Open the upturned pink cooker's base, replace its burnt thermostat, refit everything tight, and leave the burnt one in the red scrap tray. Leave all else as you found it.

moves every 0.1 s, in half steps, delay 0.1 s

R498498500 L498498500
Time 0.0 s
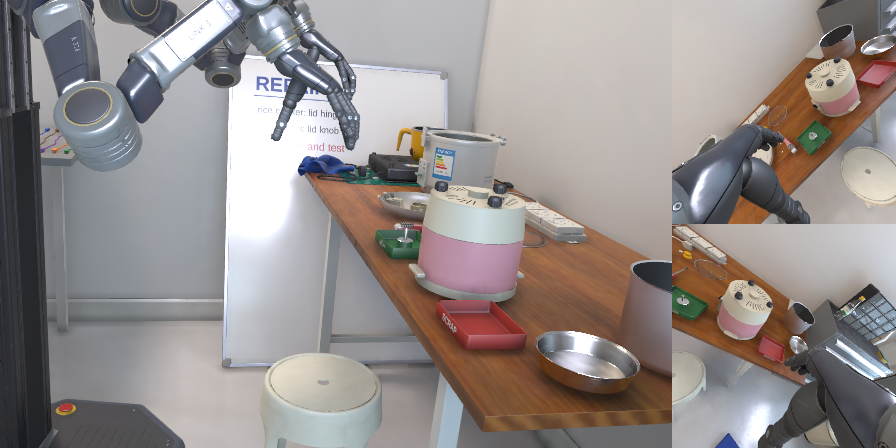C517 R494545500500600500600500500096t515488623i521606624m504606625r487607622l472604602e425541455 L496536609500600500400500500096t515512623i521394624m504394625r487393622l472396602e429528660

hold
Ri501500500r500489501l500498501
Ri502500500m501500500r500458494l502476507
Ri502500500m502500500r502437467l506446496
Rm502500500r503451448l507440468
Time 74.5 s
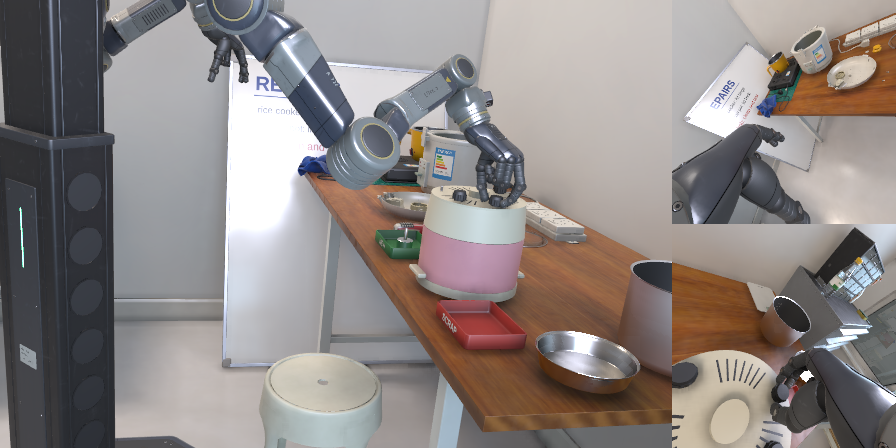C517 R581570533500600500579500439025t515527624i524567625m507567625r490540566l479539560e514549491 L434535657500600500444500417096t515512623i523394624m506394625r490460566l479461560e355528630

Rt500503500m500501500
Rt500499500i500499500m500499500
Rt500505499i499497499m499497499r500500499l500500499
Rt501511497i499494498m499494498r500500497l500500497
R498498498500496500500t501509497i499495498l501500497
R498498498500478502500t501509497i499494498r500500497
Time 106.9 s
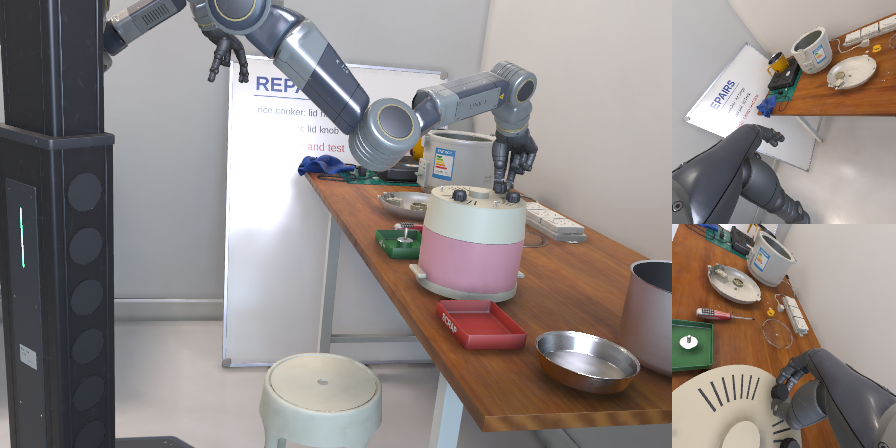C517 R591571562500600499541501591018t516531624i523565625m505563625r490542556l478541551e522541494 L434535657500600500444500417096t515512623i523394624m506394625r490460566l479461560e355528630

R498498500502414500500
R498498500502436500500
R496498501502466500500
hold
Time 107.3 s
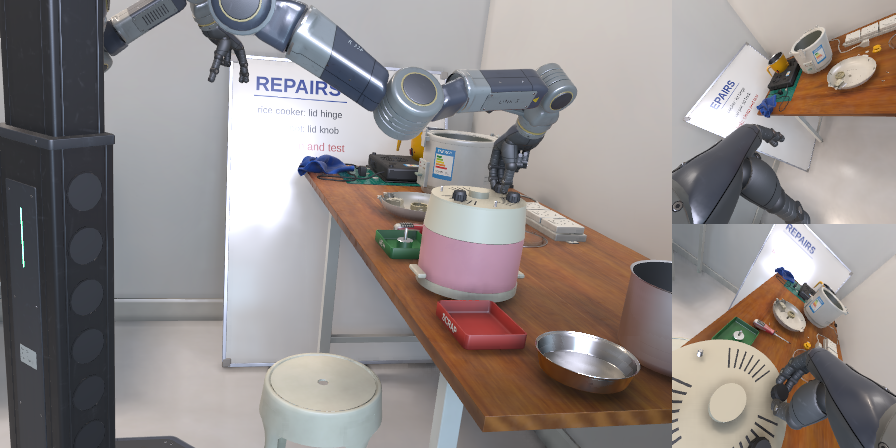C517 R591570562500600500485500599018t516531624i523565625m505563625r490543556l478542551e530529502 L435535657500600500444500417096t515512623i523394624m506394625r490460566l479461560e355528630

hold
Rt500516495
R496498499498504500500t500508498i500496499m500496499
R496498499498510500500t500499500i500501500m500501500e498502488
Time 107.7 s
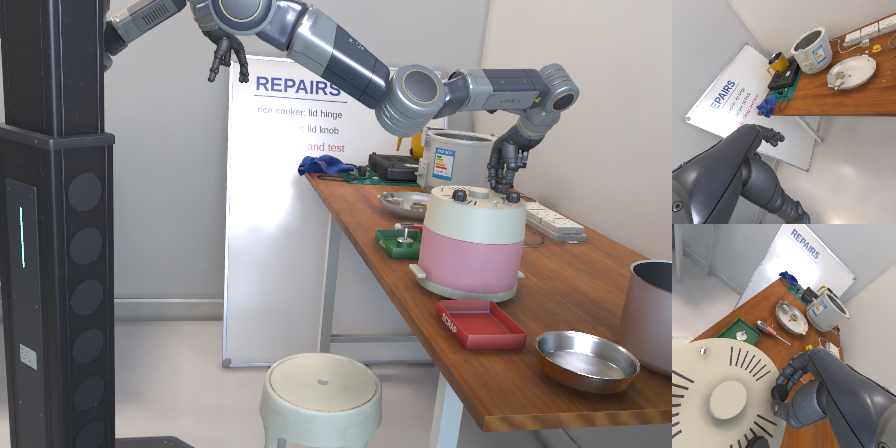C517 R591570562500600500484500599018t515531624i523565625m505563625r490543556l478542551e531528503 L435535656500600500444500417096t515512623i523394624m506394625r490460566l479461560e355528630

R496496499500524500500t500498500i500502500m500502500
R496496499500542500500t500498500i500503500m500503500
R496494499500570500500t501497500i500504500m500503500
R496494501500592498500t501495500i500504500m500505500r500498502l500499502e453566473
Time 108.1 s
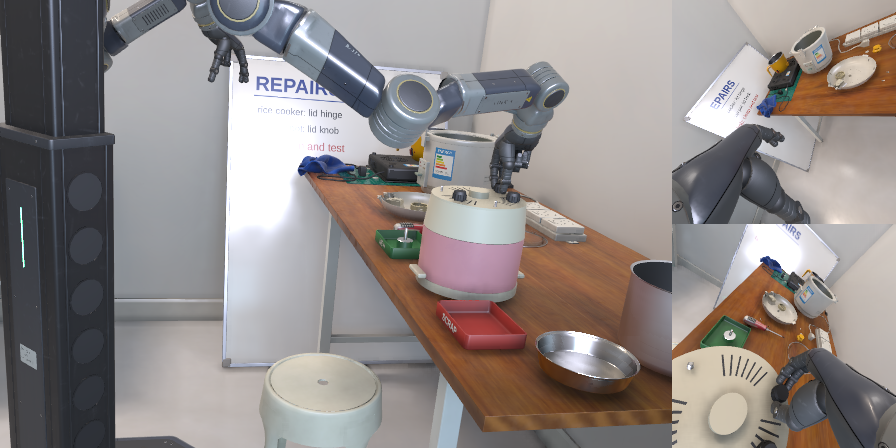C517 R591570562499600499509501600024t515528624i523568625m505566626r490543556l478542551e529532498 L434535656500600500444500417096t515512623i523394624m506394625r490460566l479461560e355528630

R496494501500602498500t500496500i500501500r500499504l500499503
R496494501500604500500m501502500r501497504l501498505
R496496503500604500500i501500500r500499505l501499503
R498498502500606500500r500500504l501498503
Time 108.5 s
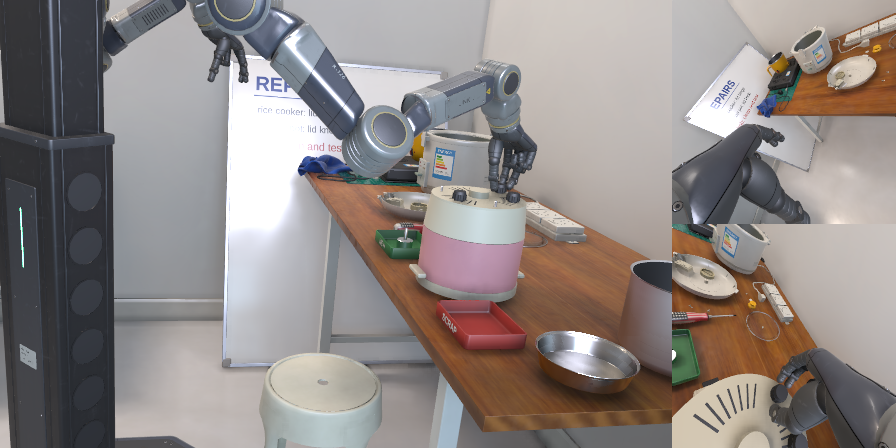C517 R591569562500600500575501566031t515523624i523570625m506570626r490540560l478540555e519544494 L434535656500600500444500417096t515512623i523394624m506394625r490460566l479461560e355528630

R498500502500606500500i500501500r500500504l501499503
R498500500500608500500r500500502
R498498500498610500500r500500502l500500502
R498498500498610500500r500500502
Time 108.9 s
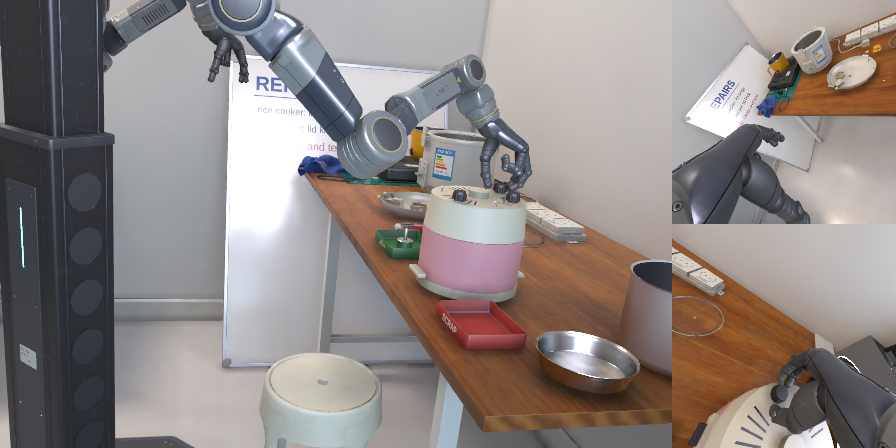C517 R590570563499600501600500502032t515523624i524570625m506570626r490540564l479539558e518547504 L434535657500600500444500417096t515512623i523394624m506394625r490460566l479461560e355528630

R498500500498610500500e529452593
R500500500498610500500
R498500500498596500500
R496504501498574500500
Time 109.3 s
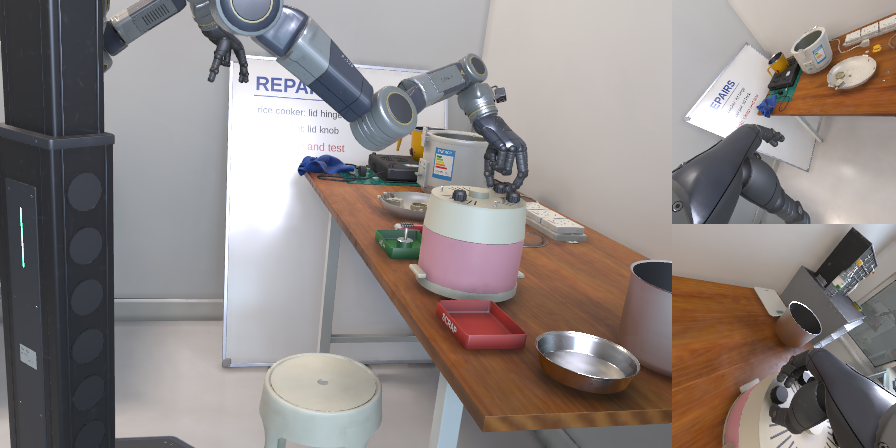C517 R591570563500600501563500422032t515523624i524571625m506570626r490540566l478539559e523538523 L434535657500600500444500417096t515512623i523394624m506394625r490460566l479461560e355528630

R496502499498544500500
R496500499500518500500
hold
hold
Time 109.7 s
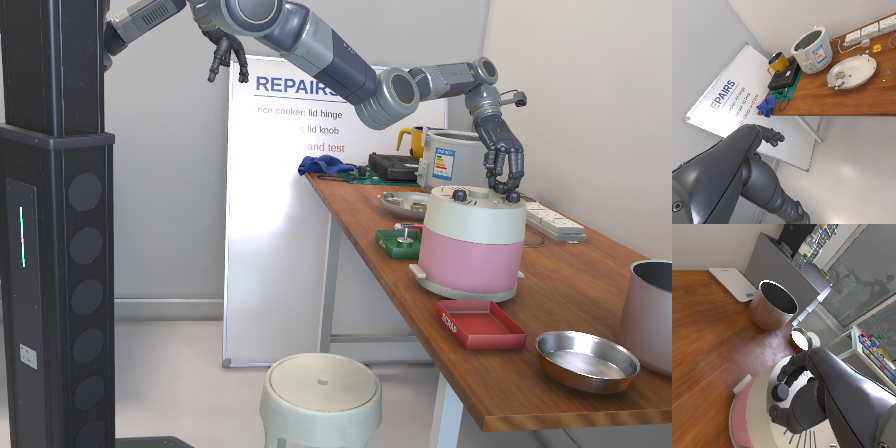C517 R591571563500600500538500408032t515523624i524571625m506570626r490540566l478539559e524530534 L434536657500600500444500417096t515512623i523394624m506394625r490460566l479461560e355528630

Rt500502500i500499500m500498500
Rt500505500i500496500m500494500
Rt500505500
Rt500505500i500496500m500497500
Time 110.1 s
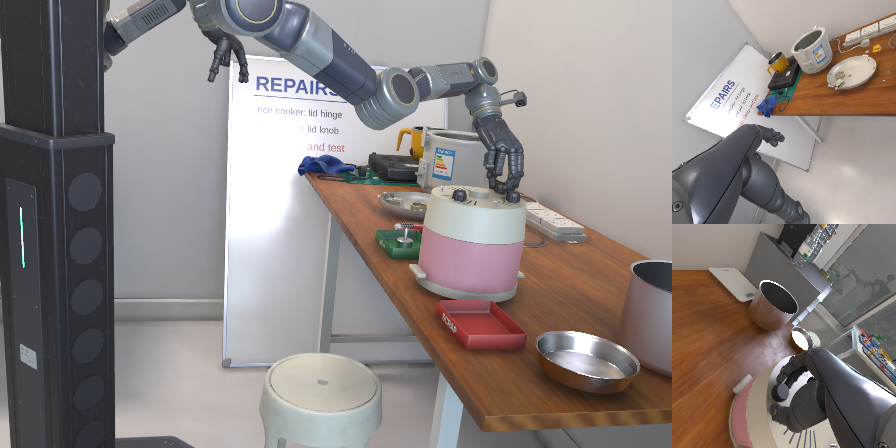C517 R591571563500600500538500408026t515526624i524568625m506567626r490540566l478539559e524530534 L434535657500600500444500417096t515512623i523394624m506394625r490460566l479461560e355528630

Rt500504500i500496500m500500499
Ri500498500
Rt500504498m500495498r500500499
Rt501511496i499495498m500491497r500500497l501501498
Rt501514496i499493498m499490497
R500498498500482500500t501510497i499494498m499492498r500500497l501500497
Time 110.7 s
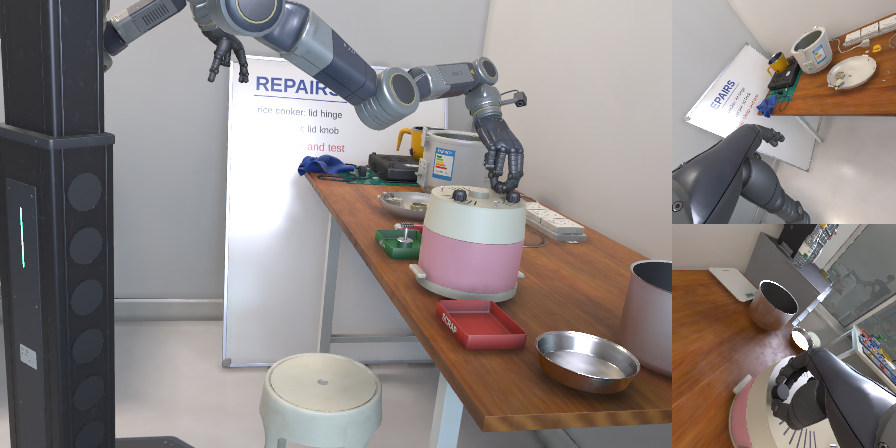C517 R591571563500600500539500408020t515531624i524566625m506566625r490540565l479539559e524530534 L434535657500600500444500417096t515512623i523394624m506394625r490460566l479461560e355528630

R500496498500460500500i499495499m500493498r500500497l500500498
R498496498502432500500r500500497l500500498e492548434
R498498498502408500500t500510497r500500497l500500498
R498498498500394500500r500500497l500501498
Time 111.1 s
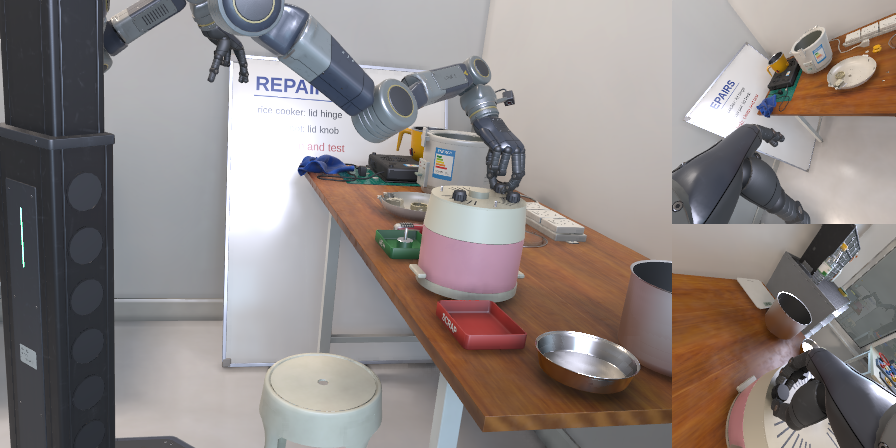C517 R591571563500600500563500423019t516531624i524565625m506565625r490540561l479540556e523537525 L434536657500600500444500417096t515512623i523394624m506394625r490460566l479461560e355528630

R498498498500390500500t500511497l500501498e476542411
R498498498500390500500r500501497l500501498
R498498498502392500500l500501498
R498498498502392500500t500512497l500501498e488506439
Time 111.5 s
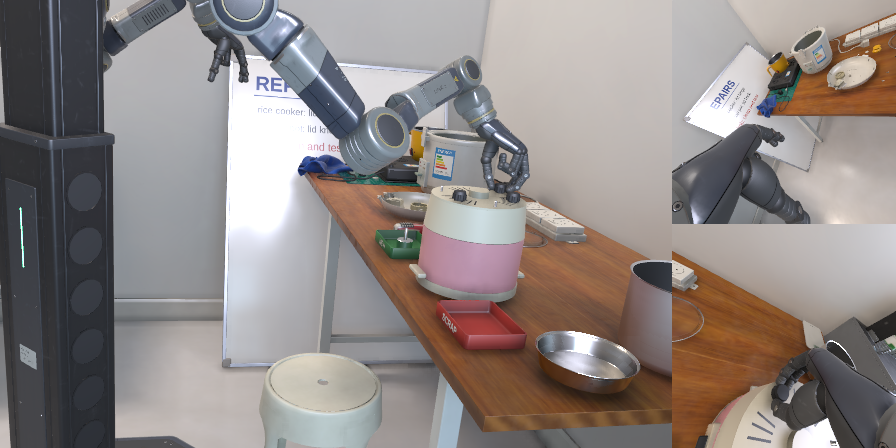C517 R591571563500600500600500493019t516531624i524565625m506565625r490541558l478541553e518546506 L434535656500600500444500417096t515512623i523394624m506394625r490460566l479461560e355528630

R498498498500394500500t500514496i499494498m500492497r499501499
R498498498500396500500t500516495i499493498m500491497
R498498498502396500500r500502499
R498498498502394500500i499494498
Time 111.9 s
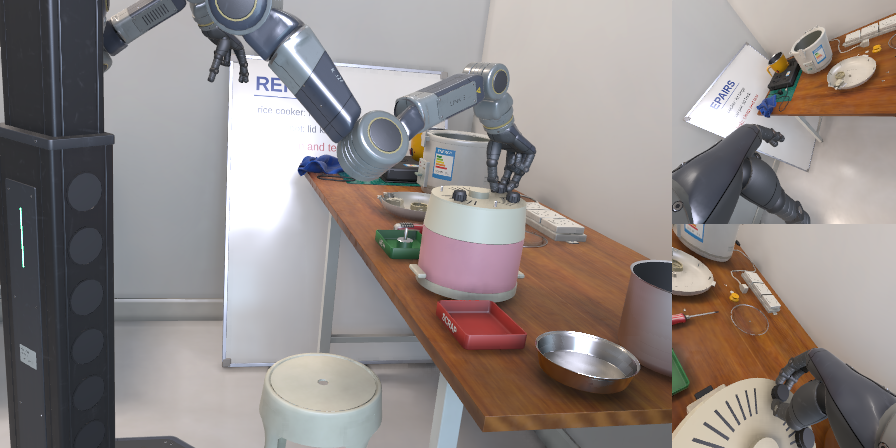C517 R591571562500600499575501566019t516531624i524564625m506565625r490542556l478542551e518545496 L434535656500600500444500417096t515512623i523394624m506394625r490460566l479461560e355528630

R498498498500394500500
R498498498500404500500
R498498500502420500500
R498496500502446500500
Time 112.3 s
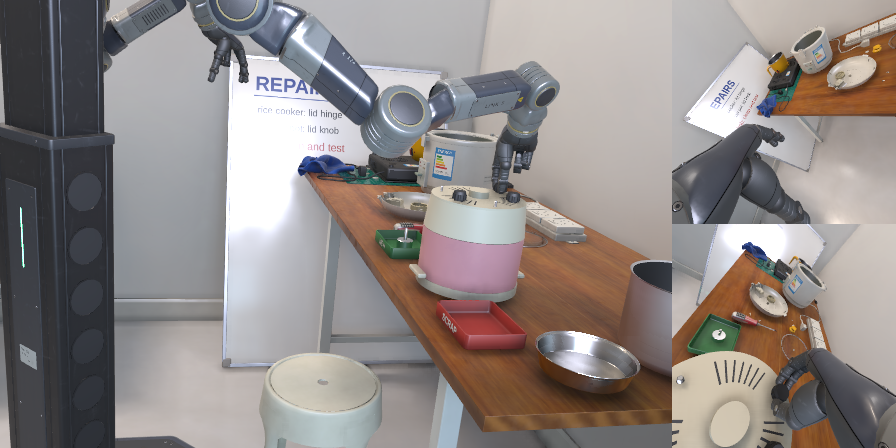C517 R591571562500600499509501600018t516531624i524565625m506565625r490543556l478542551e527534499 L434535657500600500444500417096t515512623i523394624m506394625r490460566l479461560e355528630

R498496498502474500500
Rt499513496i499495499m500493497
Rt499510497i499496499m500494498
hold
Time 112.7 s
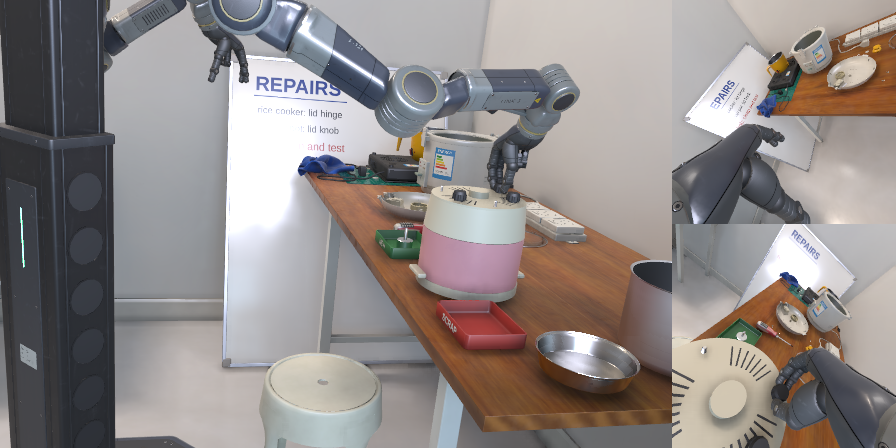C517 R591570562500600501483499599019t516531624i524565625m506565625r490543556l478542551e531528504 L434535657500600500444500417096t515512623i523394624m506394625r490460566l479461560e355528630

hold
R496498501498504500500t499508498i499497499m500495498
R496498499498510500500t500503499i500499499m500498499
R496496499500524500500t500499500i500501500m500501500
R498494498500542500500t500498500i500502500m500502500e479532467
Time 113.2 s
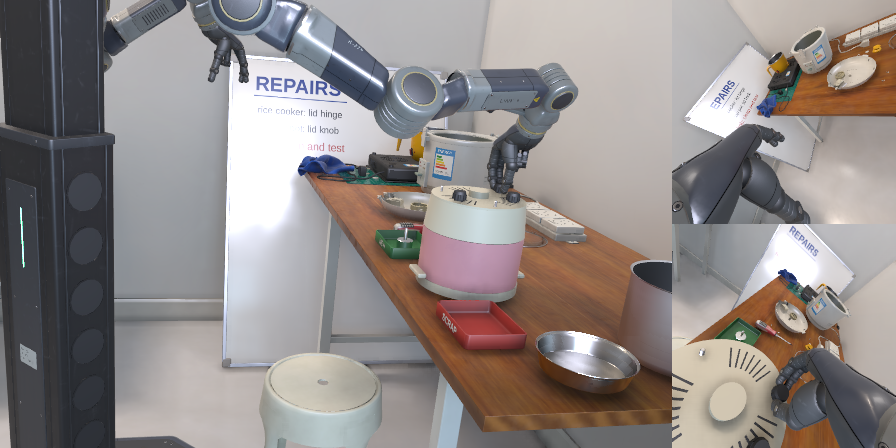C517 R591570562500600500486500599019t516530624i523565625m506565625r490543556l478542551e530529503 L434535656500600500444500417096t515512623i523394624m506394625r490460566l479461560e355528630

R496492499500570498500t501497500i500503500m500503500
R496494499500592498500t501497500i500504500m500504500
R494494501500602500500t500497500m500504500r500499501l500500501
R496496503500604502500t500497500i500501501m500502500r500498504l500498504
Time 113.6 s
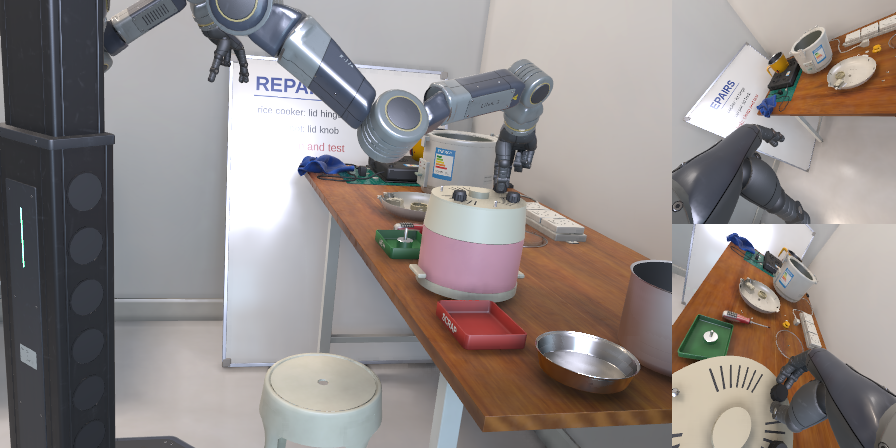C517 R591570562500600499535500594027t516527624i524569625m506569626r490543556l478542551e523539495 L434535656500600500444500417096t515512623i523394624m506394625r490460566l479461560e355528630

R496498503500604500500t499498500l500499503
R496498503500604500500t499498500r500499506l501498505e490518528
R496498503500606500500r500499505l500500503
R498498500500610500500r500499504l500500503
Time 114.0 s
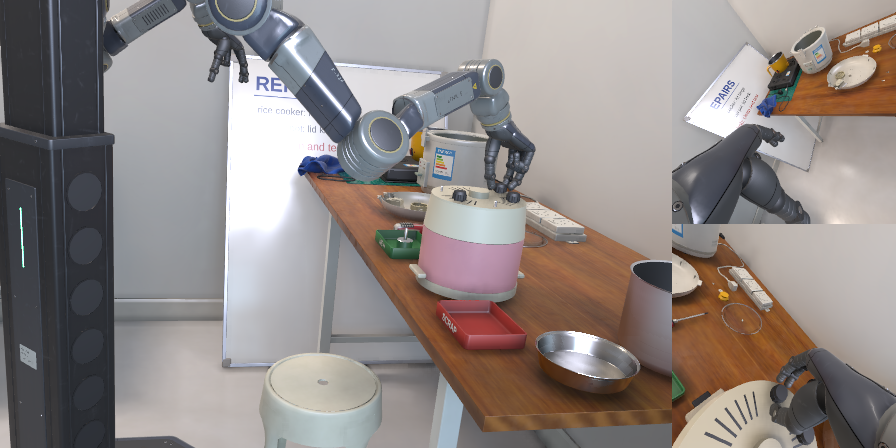C517 R590569563499600500591500542031t515524624i524570626m506571626r490541560l478540555e518546497 L434535657500600500444500417096t515512623i523394624m506394625r490460566l479461560e355528630

R498498500498610500500i500501500l500500502e524478575
R500500500498610500500r500500502
R500500500498610500500l501499502
R498500500498610500500
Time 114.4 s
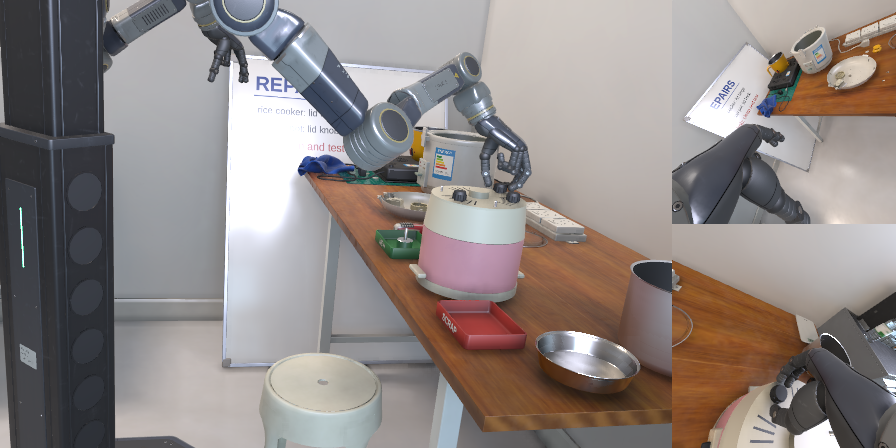C517 R591569563500600501593500462032t515524624i524570626m506571626r490540565l478540558e521543512 L434535657500600500444500417096t515512623i523394624m506394625r490460566l479461560e355528630

R496500501498596500500
R496504501498574500500
R496504499498544500500
R496500499500518500500
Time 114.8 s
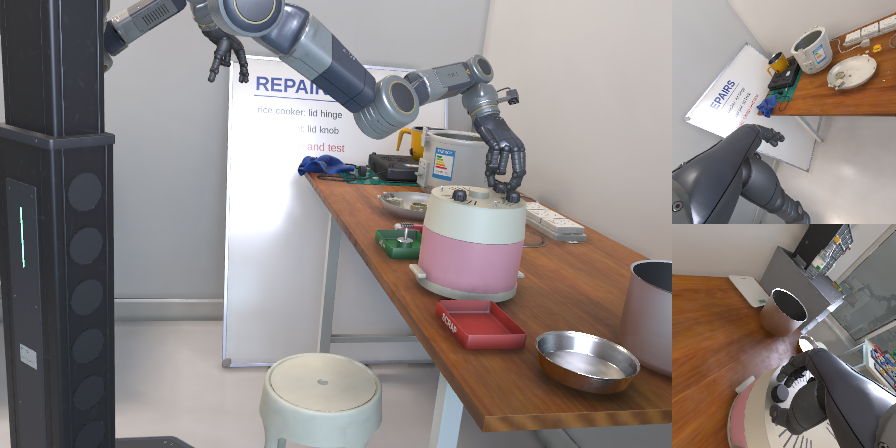C517 R591570563500600500546500411032t515524624i524571626m506571626r490540566l479539560e524532531 L434536657500600500444500417096t515512623i523394624m506394625r490460566l479461560e355528630

hold
hold
Rt500501501i500497500m500498500
Rt500504501i500494500m500494500
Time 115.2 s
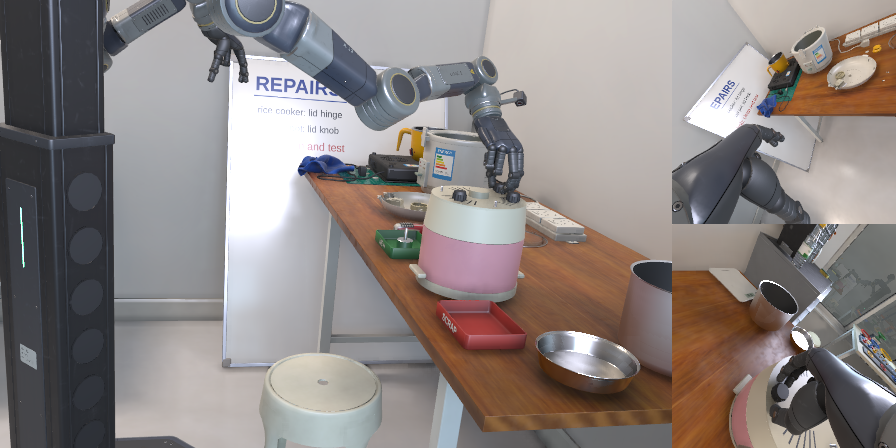C517 R591570563500600500539500408032t515524624i524571626m506571626r490540566l479539560e525530533 L434535656500600500444500417096t515512623i523394624m506394625r490460566l479461560e355528630

Rt500505500i500494500
Rt500506500i500495500m500494500
Rt500504499i500497499m500498499
R498498498t501508497i499495498m500496497r500500498l500501498
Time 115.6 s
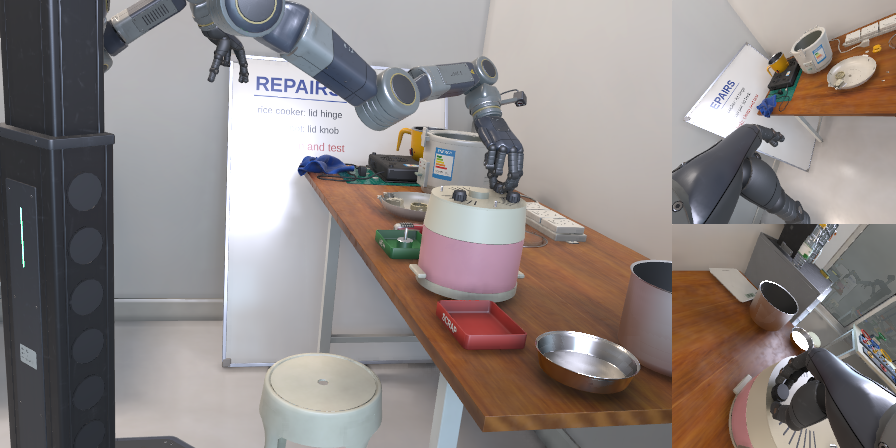C517 R591570563500600500539500408022t515528625i524566626m506566626r490540566l479539560e525530533 L434535657500600500444500417096t515512623i523394624m506394625r490460566l479461560e355528630

Rt501515495i499492497m500493496r500500497l501500497
Rt501517495i498491498m500492497l501500497
Rt501512497i499493498m499494498r500500497l501500498
R498496498500484500500t501509497i499494498m499495498r500500497l500500498e503504483
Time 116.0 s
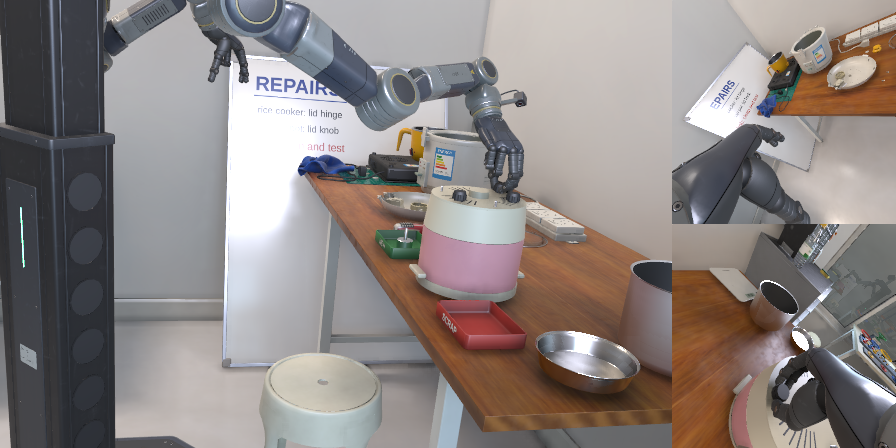C517 R591571563500600500539500408019t515530624i524564625m507565625r491540563l479539557e525530533 L434535657500600500444500417096t515512623i523394624m506394625r490460566l479461560e355528630

R500498498500460500500l500500498
R497498496500432500500r500500497l500500498
R497496496502406500500i499495499l500501498
R498496498500394502500t500511498r499501497l500501498
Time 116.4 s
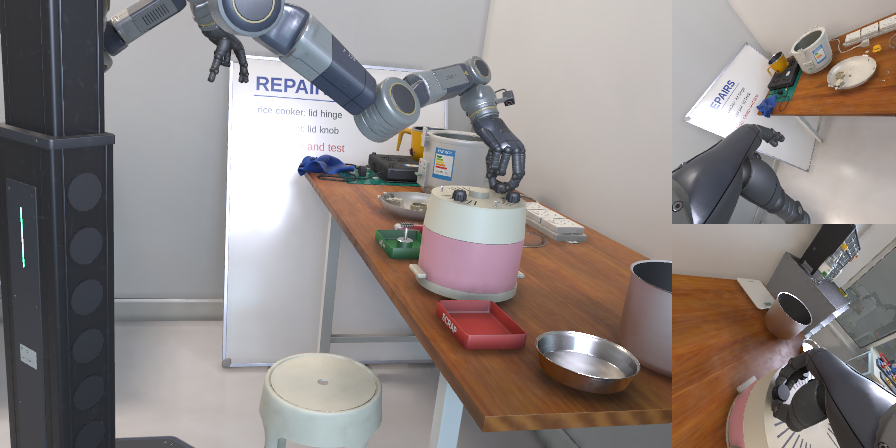C517 R591571563500600500563500423019t515530624i524564625m506564625r491540560l479539554e524536525 L434535657500600500444500417096t515512623i523394624m506394625r490460566l479461560e355528630

R498496498500392500500t500511497l500501498e478540410
R498498498502390500500t500512497i499494498
R497498496502390500500t501514496i499493498m500495498r500501499l500501499
R497498496500392500500t501516495i499492498m500494498e488504439
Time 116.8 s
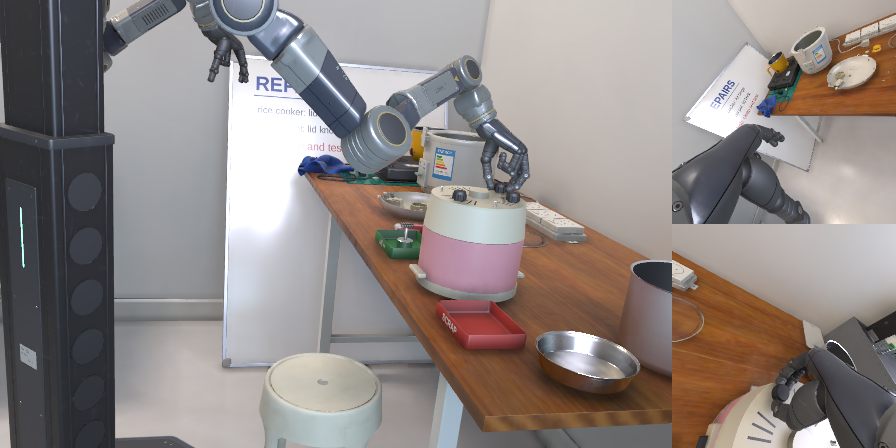C517 R591570563500600500598500482019t515530624i523564625m506564625r490541557l479541552e519546505 L434535656500600500444500417096t515512623i523394624m506394625r490460566l479461560e355528630

R498498498500394500500r500502499l500501499
R500498498502396500500t500515495
R500498498502396502500
R500498498500396500500
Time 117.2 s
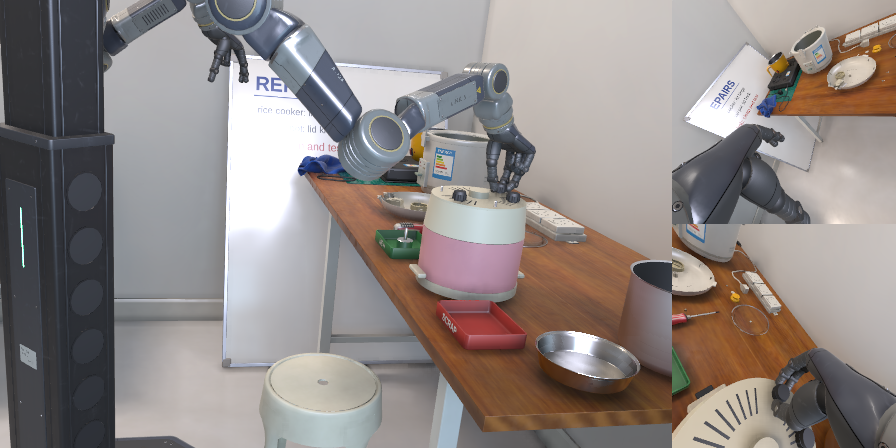C517 R591570563500600500575501567019t515531624i524564625m506565625r490542556l478542551e518545495 L434535656500600500444500417096t515512623i523394624m506394625r490460566l479461560e355528630

R500498498500396500500
R500498498502404500500
R500496498502420500500
R498496500500444500500
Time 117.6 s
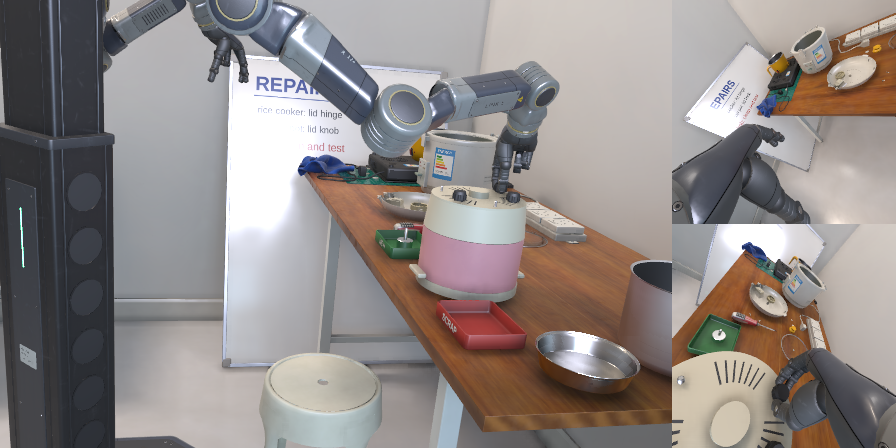C517 R591570562500600500509500600019t515531624i524564625m506565625r490543556l478542551e527534498 L434535657500600500444500417096t515512623i523394624m506394625r490460566l479461560e355528630

R498496500500474500500
hold
hold
R498496500498504500500t500512496i499493497m500495498
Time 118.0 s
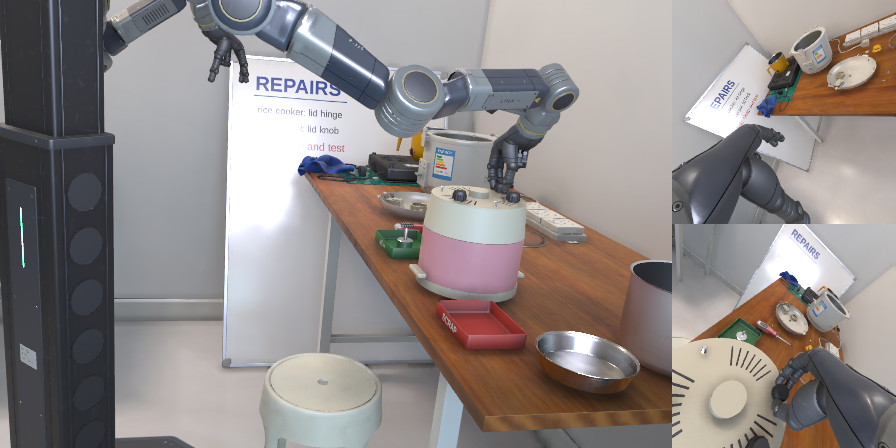C517 R591570562500600501484499599019t515531624i524564625m506564625r490543556l478542551e531528503 L434535656500600500444500417096t515512623i523394624m506394625r490460566l479461560e355528630

R498496500498510500500t500505499i500497499m500498499
R498496498500524500500t500499500i500501500m500501500
R498494498500542500500t500498500i500502500m500502500e481530467
R496492499498570500500t500497500i499504500m500503500
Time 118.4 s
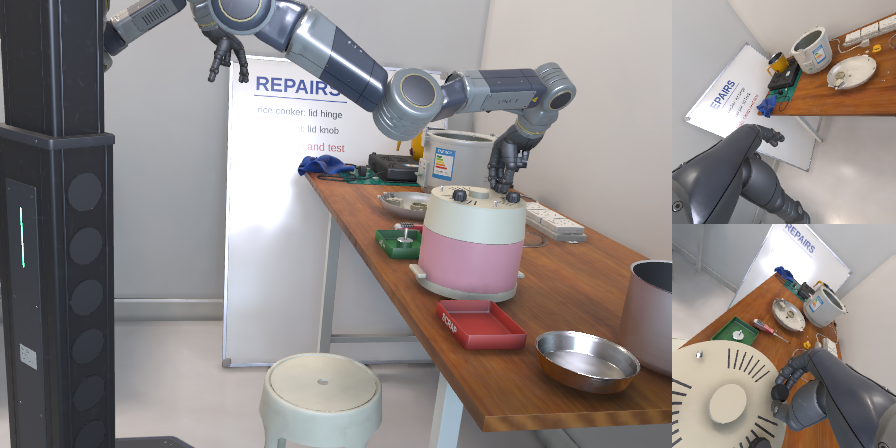C517 R591570562500600500493500600021t515529624i524565625m506565625r490543556l478542551e530530501 L434535657500600500444500417096t515512623i523394624m506394625r490460566l479461560e355528630

R494494499498592500500t500497500i500504500m500504500
R494496501500602500500i500503500m500502500e452566491
R494496501502604500500t500498500i500502500m500501500r500499501l500499501
R496498503500604500500t500498500m500501500r500497503
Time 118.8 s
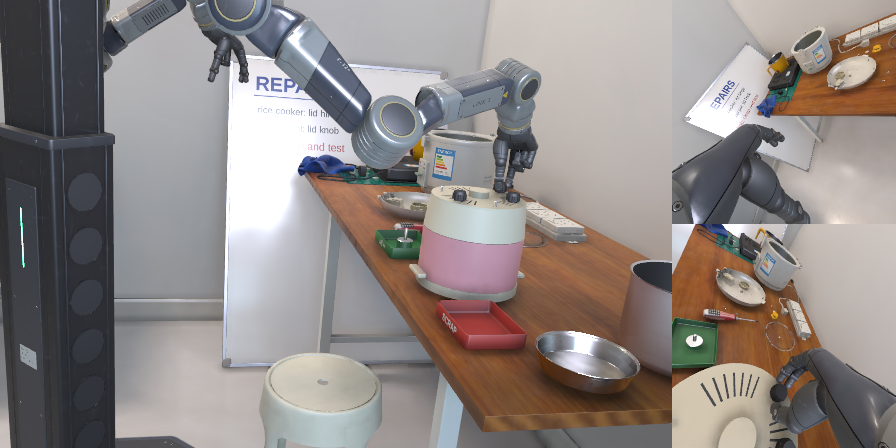C517 R591569562500600499553501585028t515526624i524569625m506569625r490543556l478542551e521542495 L434535656500600500444500417096t515512623i523394624m506394625r490460566l479461560e355528630

R498498502500604500500r500498506l501498505
R496500503498606500500l501499503
R496500501498610500500r500500503l501499506
R498500500498610500500t500499500r500500502e522476574
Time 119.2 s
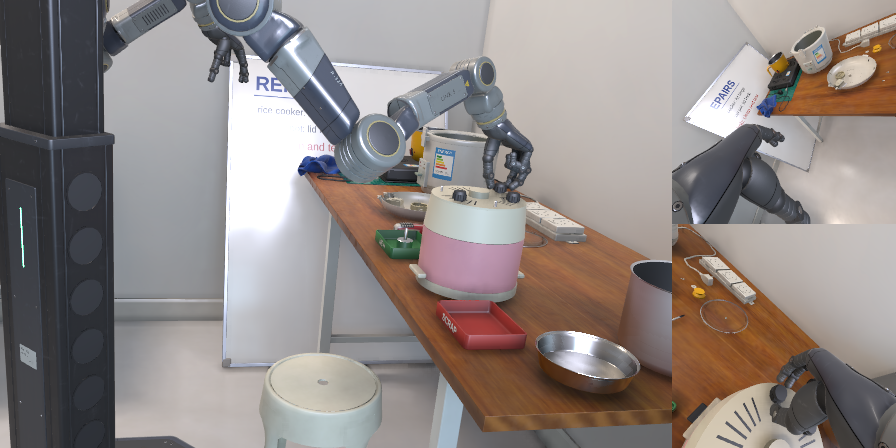C517 R591569563499600500597500523031t515524624i524570625m506570625r490540561l479540555e517548501 L434535657500600500444500417096t515512623i523394624m506394625r490460566l479461560e355528630

R498498502498610500500r500500502l500499504
R498498500498610500500r500500502
R498500500498610500500r500500502l500500501
R498502500498596500500r500500502
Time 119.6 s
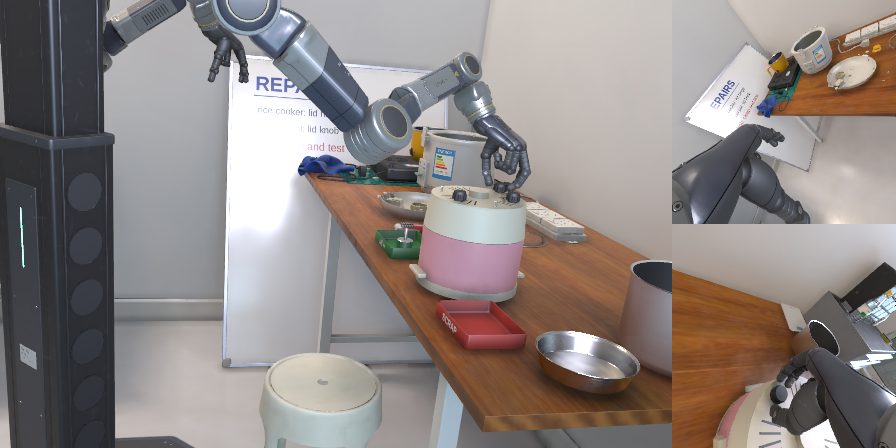C517 R591569563500600501588500453032t515524624i524570625m506570625r490540564l479539559e521542518 L434535657500600500444500417096t515512623i523394624m506394625r490460566l479461560e355528630

R496504501498574502500
R496504499498544502500
R496500499500518500500
hold
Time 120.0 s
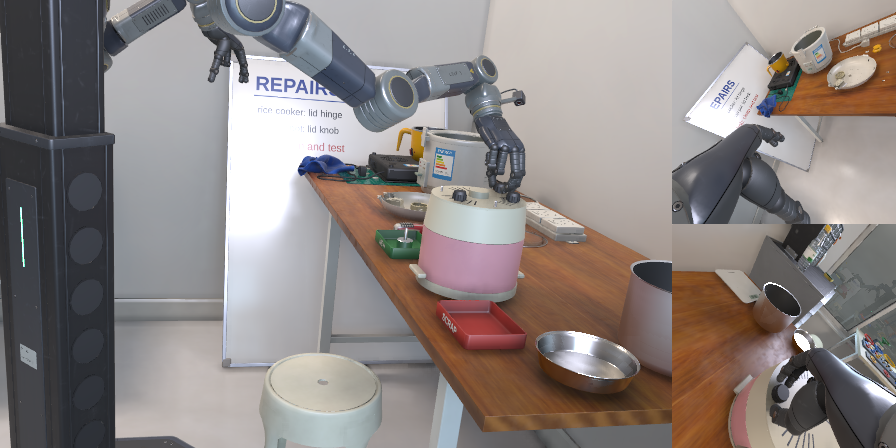C517 R591570563499600500540500409032t515524624i524570625m506570625r490540566l479539560e524530534 L434536657500600500444500417096t515512623i523394624m506394625r490460566l479461560e355528630

hold
Ri500499500m501499500
Rt500504500i500495500m501496500
Rm500496500
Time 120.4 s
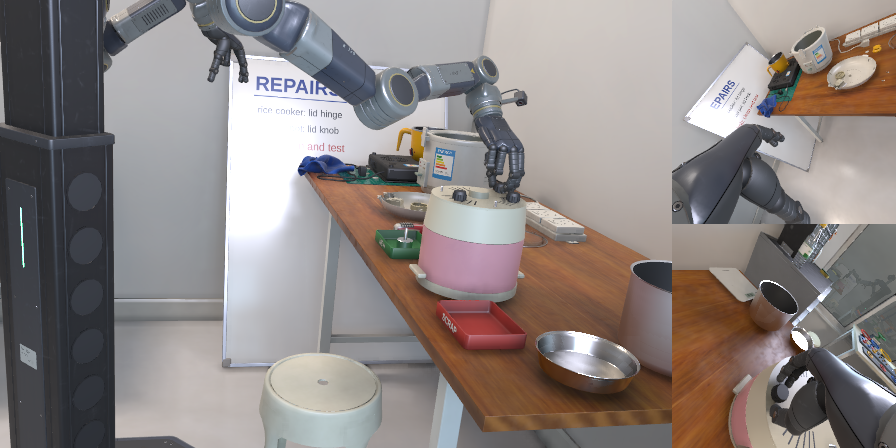C517 R591570563500600500539500408032t515524624i524570625m506570625r490540566l479539560e524530534 L434535656500600500444500417096t515512623i523394624m506394625r490460566l479461560e355528630

Ri500495500m500496500
Rt500503500i500499500m500495500
Rm500496500
Rt500503501i500501500m500501500
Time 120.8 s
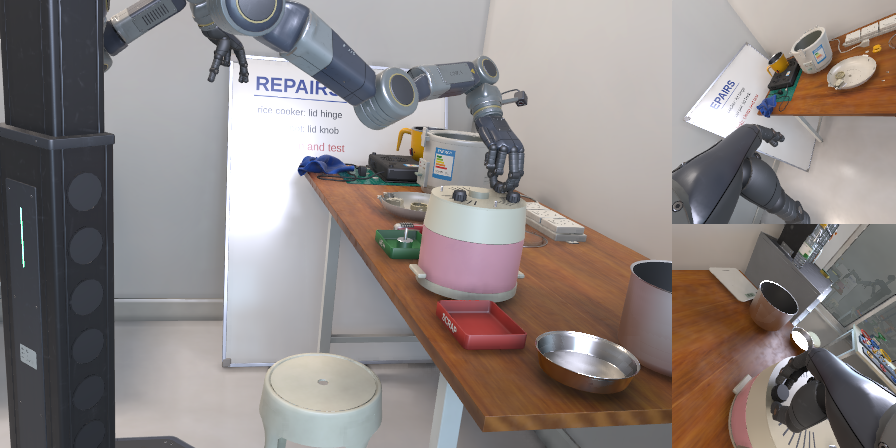C517 R591570563500600500539500408023t515528624i524566626m507565625r490540566l479539560e524530534 L434535657500600500444500417096t515512623i523394624m506394625r490460566l479461560e355528630

Rt501500500i500498499m500498499
Rt501507498i499494499m500494498r500500499l500500499
Rt501513496i499491498m499491497r500500497l501500497
Rt501515496i499491498m499491497
R498498500500482500500t501515496r500500497l501501497e501510484
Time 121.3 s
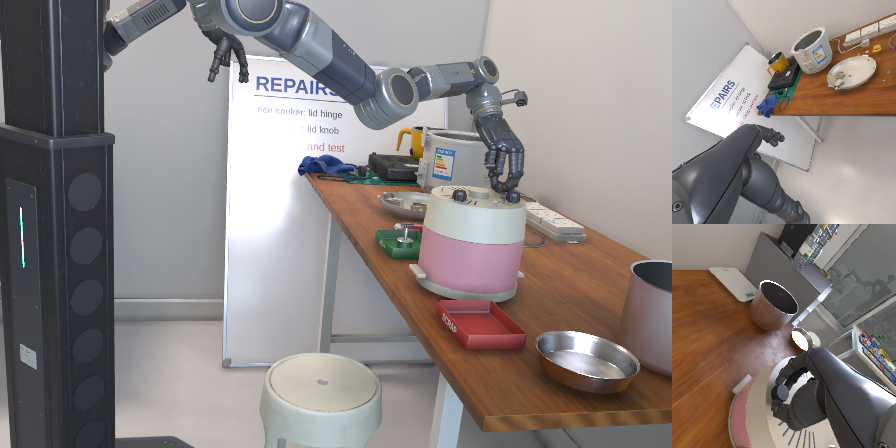C517 R591570563500600500539500408019t515530624i524565625m506564625r490540565l479539559e524530534 L434535657500600500444500417096t515512623i523394624m506394625r490460566l479461560e355528630

R498498498500460500500t501510497i499494498m500494498r500500497l501500497
R498498498500432500500t501511497i499493498r500500497l500500498
R498498498502408500500t501509497i499494498r500500497l500500498
R496498499502394500500t501510497r500501497l500500498e477554406
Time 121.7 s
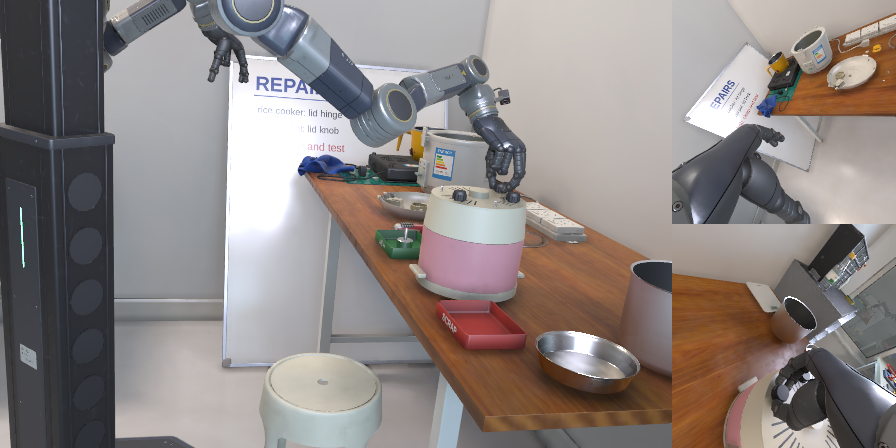C517 R591570563499600500564500423019t515530624i524564625m506564625r490540561l479539555e523537526 L434535657500600500444500417096t515512623i523394624m506394625r490460566l479461560e355528630

R496500499500390500500l500501498
R496500499500390500500
R496498499500392500500t500511497r499501498l500501498e481520428
R498498498500392500500t501513496i499492498m500493497
